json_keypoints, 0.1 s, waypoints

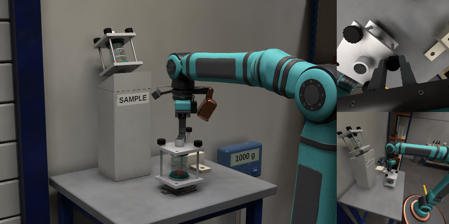R 532 157 158, 0 0 -100, 96 -27 0, 25. Camera -888 584 529, 95 -25 -19, -26 -97 1
{"arm": {"points": [531.2, 157.7, 278.3, 510.1, 163.3, 158.2, 553.1, 151.4, 158.4]}}

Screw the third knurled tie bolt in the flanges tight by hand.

{"arm": {"points": [530.9, 157.2, 278.4, 526.7, 166.1, 158.3, 536.9, 148.7, 158.4]}}
